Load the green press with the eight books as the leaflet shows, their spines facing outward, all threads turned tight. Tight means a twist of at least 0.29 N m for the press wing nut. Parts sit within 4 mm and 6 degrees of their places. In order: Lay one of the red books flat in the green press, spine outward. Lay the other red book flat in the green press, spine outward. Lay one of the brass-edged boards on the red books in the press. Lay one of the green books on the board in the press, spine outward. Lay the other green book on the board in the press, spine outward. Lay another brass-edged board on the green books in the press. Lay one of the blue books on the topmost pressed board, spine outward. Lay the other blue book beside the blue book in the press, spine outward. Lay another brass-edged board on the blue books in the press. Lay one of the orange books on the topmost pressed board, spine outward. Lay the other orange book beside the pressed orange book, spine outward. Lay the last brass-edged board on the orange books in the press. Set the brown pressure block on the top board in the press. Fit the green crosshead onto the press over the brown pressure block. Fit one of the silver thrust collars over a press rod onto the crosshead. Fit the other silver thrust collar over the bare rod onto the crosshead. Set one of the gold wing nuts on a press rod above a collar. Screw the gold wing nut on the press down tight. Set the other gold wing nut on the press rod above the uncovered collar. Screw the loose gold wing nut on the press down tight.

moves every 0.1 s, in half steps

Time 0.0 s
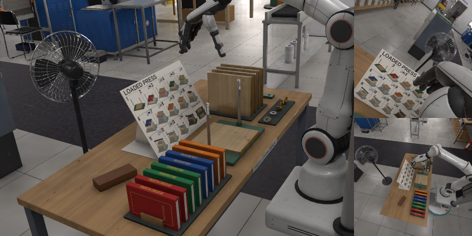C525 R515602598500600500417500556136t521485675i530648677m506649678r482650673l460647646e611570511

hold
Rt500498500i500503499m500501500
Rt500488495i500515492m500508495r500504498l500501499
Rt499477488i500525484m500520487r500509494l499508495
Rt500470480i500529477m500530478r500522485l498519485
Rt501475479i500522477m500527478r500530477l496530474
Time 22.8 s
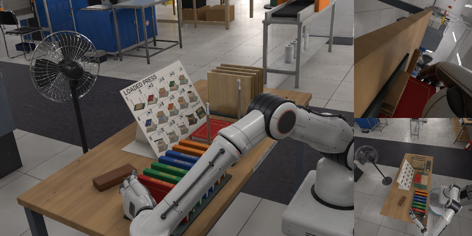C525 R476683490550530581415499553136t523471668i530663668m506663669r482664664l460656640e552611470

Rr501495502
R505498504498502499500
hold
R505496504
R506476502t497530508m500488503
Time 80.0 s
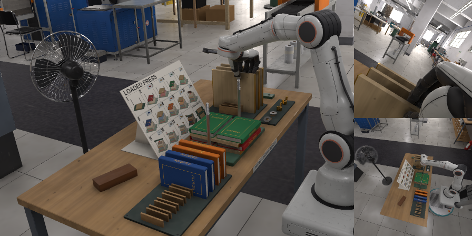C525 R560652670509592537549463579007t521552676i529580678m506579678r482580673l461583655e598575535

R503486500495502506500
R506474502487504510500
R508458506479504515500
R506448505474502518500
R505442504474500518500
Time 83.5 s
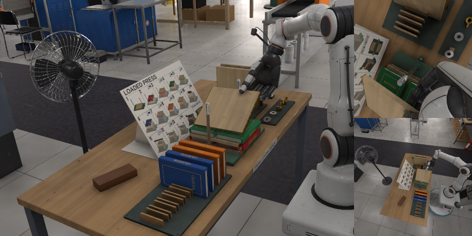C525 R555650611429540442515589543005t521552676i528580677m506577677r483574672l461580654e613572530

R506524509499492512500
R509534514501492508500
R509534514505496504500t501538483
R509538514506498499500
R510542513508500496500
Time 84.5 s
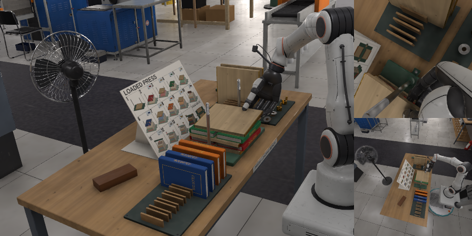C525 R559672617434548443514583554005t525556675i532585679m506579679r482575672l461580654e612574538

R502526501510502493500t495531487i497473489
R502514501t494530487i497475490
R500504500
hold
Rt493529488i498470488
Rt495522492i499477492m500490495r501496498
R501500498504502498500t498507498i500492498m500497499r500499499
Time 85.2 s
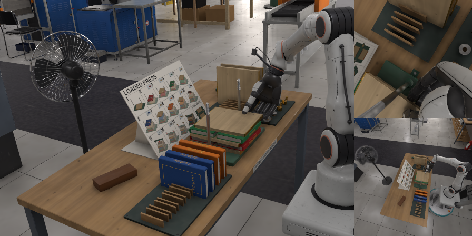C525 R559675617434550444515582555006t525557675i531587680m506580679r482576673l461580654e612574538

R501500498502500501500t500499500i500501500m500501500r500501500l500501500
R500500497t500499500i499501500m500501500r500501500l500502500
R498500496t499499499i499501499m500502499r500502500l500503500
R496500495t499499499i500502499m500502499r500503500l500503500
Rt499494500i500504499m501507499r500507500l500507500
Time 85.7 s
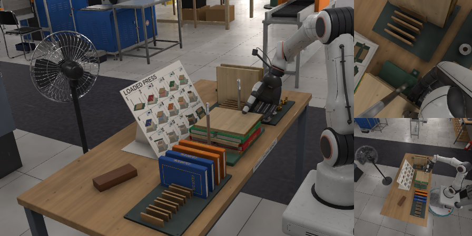C525 R559676617434549444514582556011t526554674i530590680m506583679r482579673l461583654e612574538

R498502496t497491502i500502499m500507500r500510500l500508501
R500502500t496489502i499498499m500505500
R509498512t497495501r500505500
R515496523498500499500t498500500i500497499m500499499l500501500
R513492522498496493500t499502500
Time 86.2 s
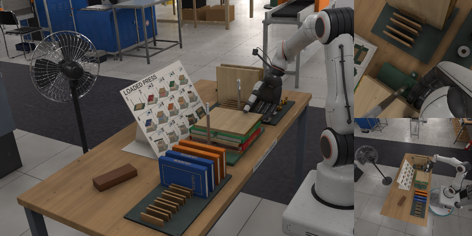C525 R560676620434550444515582556024t522544676i530590678m506589678r482589673l461591655e612575540

R505490514495490486500i500499500
R497484508491486481500i500499500
R494484505488482476500
R492482504489480474500
R490484503489482477500
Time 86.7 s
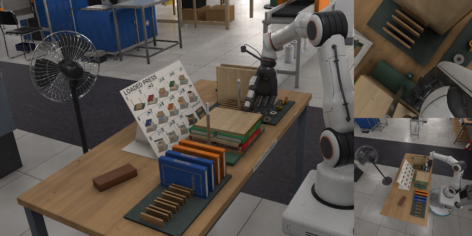C525 R561672622452556432523583551022t521545676i530588678m506588678r482589673l461591655e608579548

R488488496493488485500
R488494489495492494500
R486496482497496498500
R483500480
R482498477
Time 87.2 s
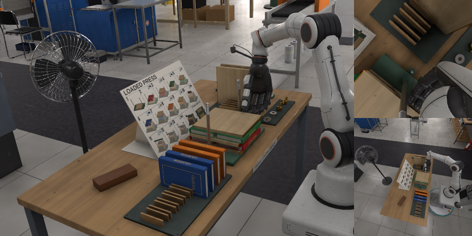C525 R558671620461556427527583550022t521545676i530588678m506588678r482589673l461591655e605580550

R484498478
R490498487
hold
hold
hold
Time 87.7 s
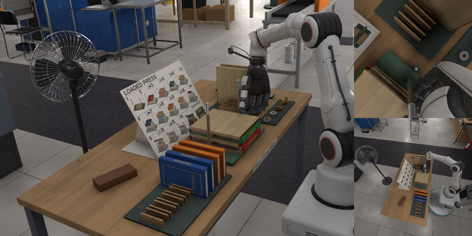C525 R555671616461556427526583550022t521545676i530588678m506588678r482589673l461591655e604579548

R512482504t500493500i500507500m500507500r500506500l500507500
R522466504500498500500t500488500i500514500m500512500r500512500l500513500
R523450485504494498500t500483500i500517500m500516500r500513500l500515500
R515442459508488493500t500482500i500517500m500517500r500515500l500516500
R504442431513482490500t500482500i500516500m500517500r500516500l500513500
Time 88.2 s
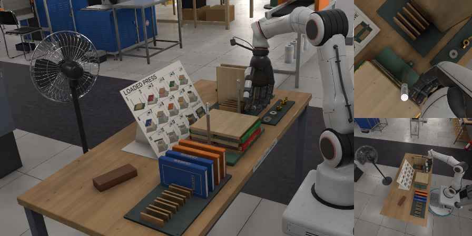C525 R560660612467561428526580555062t521525676i530609678m506608678r482607673l461611655e606576542

R494448414516476485500t500482500i500516500m500518500r500518500l500518500
R484448407517472483500t500482500i500517500m500517500r500519500l500518498
R475446409517470483500t500482500i500517500m500517500r500519500l500516496
R464444414517470483500t500483500i500516500m500517500r500518500l500513495
R455444420517470483500t501486501i500516500m500517500r500518500l500510496
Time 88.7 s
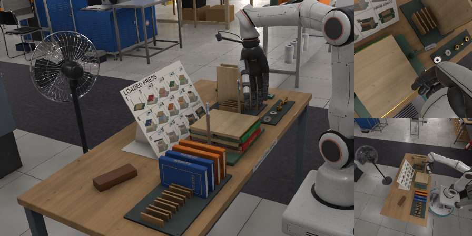C525 R555647588494576435521564574118t521497677i530636678m506636678r482637673l461635652e611570518

R447446424517472483500t500483498i500516498m500517499r500517499l500512495
R440450426515472483500t500483494i500516494m500517496r500517496l500512493
R435454427515472483500t500482491i500515492m500517492r501513494l499517489
R434460431515472486500t500482489i499511492m500517489r500514491l499521485
R433466433515472486500t501481489i500513490m500511491r500516488l497523482
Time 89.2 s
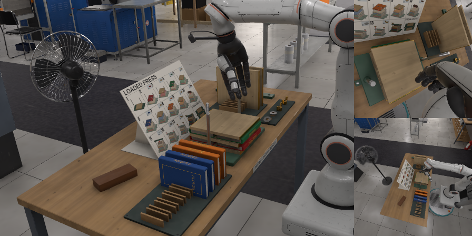C525 R540635570522585453509547588136t522469667i530659669m506663668r482662665l462656640e613570512

R430472433513472485500t498485489i500517487m500515488r500517486l498516487
R425476433513472485500t500491493
R427482434515472486500t500498496r500506495l499506495
R431490435515474486500t501500498l498505494
R431496432516474485500
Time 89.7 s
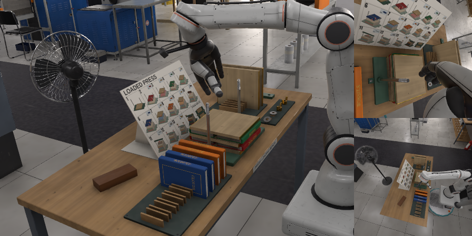C525 R522630554544587476491530595136t522457657i530675657m506676658r482676653l459670627e603571514

R433504433516472485500l499503497
R436510435515472486500l500500501
R439516438515474486500l500500501
R440524436516474485500
R445530437516474485500
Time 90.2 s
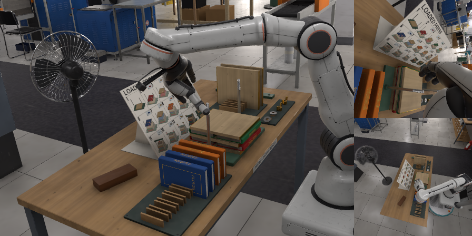C525 R506632540558582502472517595136t521457656i530675657m506676658r482676653l458671626e586574510

R448536436516472485500l500501499
R455542440518474486500
R458546442518474486500
R463550443518474486500
R468556446518474486500
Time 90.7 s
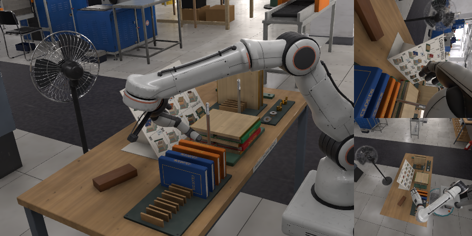C525 R493645523565568535449505586136t522457656i530675657m506676658r482676653l458672625e572581500

R472560450518474486500
R477564451518472486500
R480564453518472486500
R485566457518474486500
R490572460518474486500
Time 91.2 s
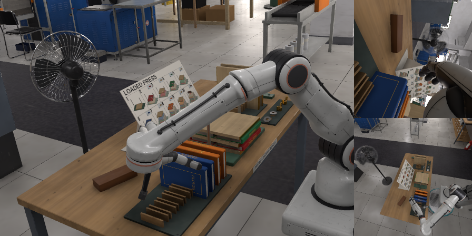C525 R487660513562551559431500572136t522457656i530675657m506676658r482676653l458672625e564589489

R496574465518474486500
R501574471518474486500
R507570480517474487500
R514556495513480490500
R516538509508488493500
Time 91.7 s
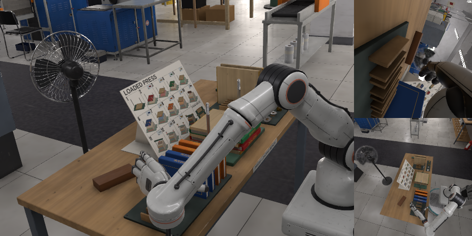C525 R487678508551530581415500553136t522457656i530675657m506676658r482676653l458672625e560596480

R512518511502494497500
hold
hold
hold
hold
hold
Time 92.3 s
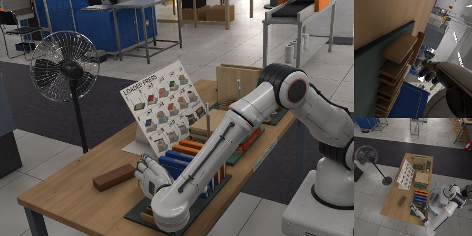C525 R487680509550530582415500552136t522457656i530675657m506676658r482676653l458672625e560596480

hold
R503500502
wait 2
R502498501
hold
R507500510
R517506525
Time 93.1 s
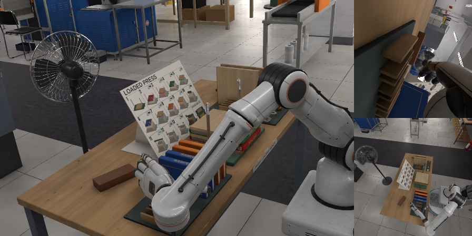C525 R488680510550530581415500552136t522457656i530675657m506676658r482676653l458672625e560595481

R523510537500502503500
R523512539
R519508529500502500500
R510502513
hold
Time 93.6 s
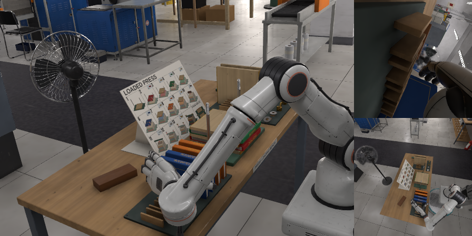C525 R493683517551530581415500553136t522457656i530675657m506676658r482676653l458672625e562593484

hold
R502500501
Rt500501503i500497503m500497503r500497503l501496504
Rt500509507i500491507m500492507r500492508l502491509
Rt500512509i500488510m500488510r500488510l502488511
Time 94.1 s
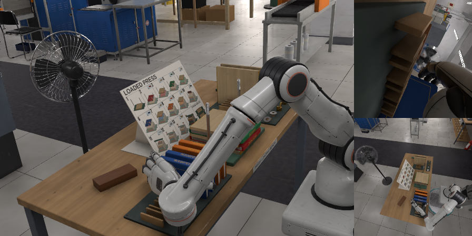C525 R493683517551530581415500553136t522462661i530669662m506671663r482671658l460666632e562593484

Ri500488510m500488510r500487510l501489510
Rt500504504i500497503m500488509r500488508l500495504
R504498501t500504502i500495500m500499498r500498501
Rt500514506i500490502m500498497r501499500l500502499
Rt500527509i500484504m500495497r501502499
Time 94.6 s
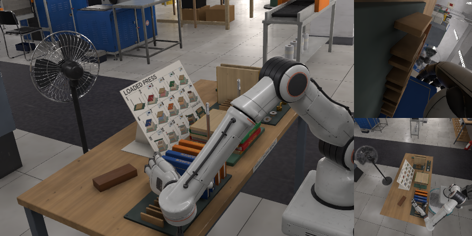C525 R493683517551530581415500553136t523468666i530663666m506664667r482664664l460659638e562593484

Rt500525509r501495502
Rt499527509i499479508m500487505r500493502l500497502
Rt499530508i499478509r500492503l500496503
Rt499531508m500487505r500495502
Rl499499500
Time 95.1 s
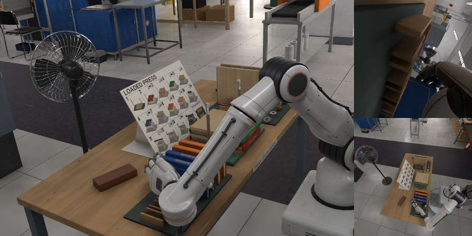C525 R492683517550530581415500553136t523471667i530662668m505662669r482663665l461653642e562593484

hold
hold
R505496504t497531508r500495502
R505476504
R505452504
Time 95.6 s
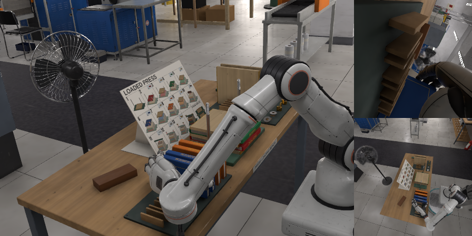C525 R492680517550530581415500552136t524471668i530662669m506662669r483662666l461648645e563592484

R505428504496498499500
R504418505490494497500
R504410505481490496500t495531508m501488503r500495502
R504408505473486493500
R504406508472482491500
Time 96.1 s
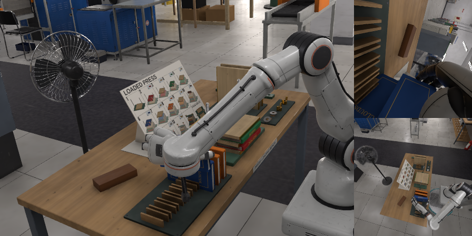C525 R493658518544541580411512543136t523471668i530662669m506662670r483662666l461648645e578580492

R506410512470482493500
R507410518470484493500
R505408521470482493500
R504410528469482495500
R505414536469484495500
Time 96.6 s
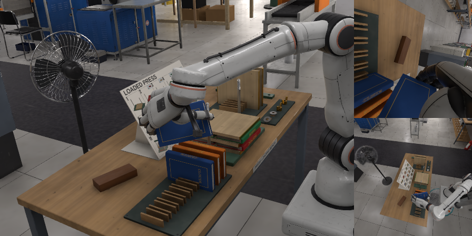C525 R493635523535560572407529521136t523471668i530662669m506662670r483662666l461648645e598571504

R504418548469484495500
R506426556469482495500
R505438568471482496500t495531508i500479507r500494502
R505452581470484497500
R505470588470484497500
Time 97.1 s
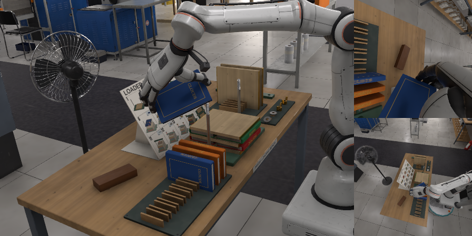C525 R493620540528577557407537495136t521471668i531662669m506662670r483662666l461648645e608570510

R506484594471482496500
R507498595471482496500
R509510596471484496500
R512518596472484497500
R513524594471482499500
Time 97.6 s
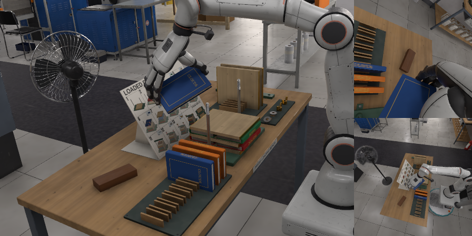C525 R495623565522590537412535468136t521471668i530661669m506662670r483662666l461648645e602571515

R516530593471482499500t498531508
R518536590472482497500
R523540587474480495500
R527544585471480496500
R535550581471482496500
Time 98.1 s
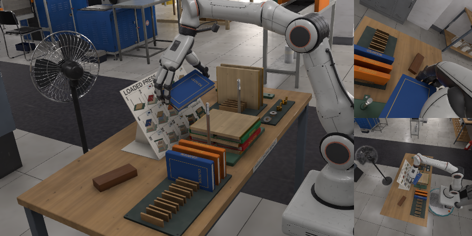C525 R499633586519597516420525445136t521471668i530662669m506662670r483662666l461648645e589576532

R540554577472482497500
R546558569472480497500t499531508i499480506
R548562560474480495500
R551570552472478494500
R552572544472478494500
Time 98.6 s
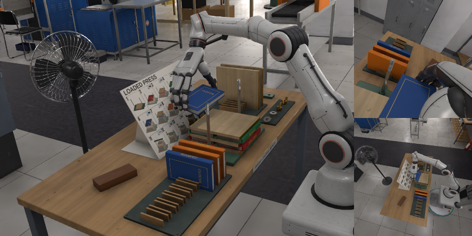C525 R513652604519598491435505424136t521471668i530662669m506662670r483662666l461648645e581589554

R551574538474480495500
R545570530476482495500
R528560516485486494500t500531508
R512544504494492495500
R502522497
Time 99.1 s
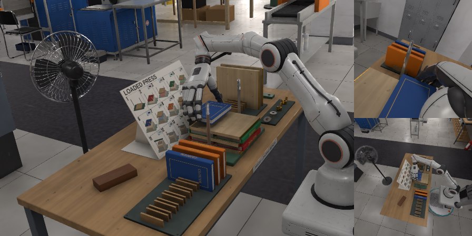C525 R521668609522595479445494416136t522471668i530661669m506662670r483662666l461648645e578602567

hold
hold
hold
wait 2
R502496497
R501496496
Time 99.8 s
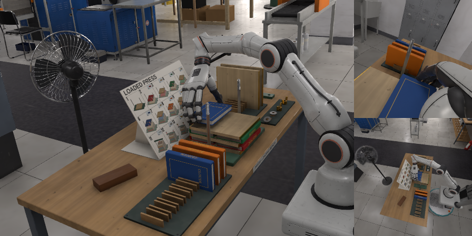C525 R521668609523595479445495416136t522471668i530661669m506662670r483662666l461648645e577602567

R501496496
hold
hold
R505506496
R508516496503500502500
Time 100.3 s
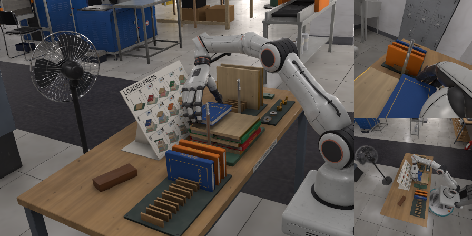C525 R521669608523595479445495416136t522471668i530661669m506662670r483662666l461648645e577601566

R507516498
R504510498
hold
R501500498
hold
